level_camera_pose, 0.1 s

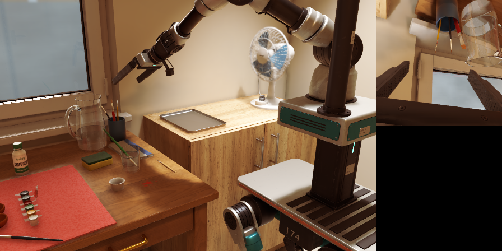R -249 276 1402, -70 60 40, -57 -12 -81, 128. Camera 1290, 0 32 95, 100 1 0
R438569601430560540443488419128

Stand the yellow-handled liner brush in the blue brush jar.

R438566600430559540443488419128
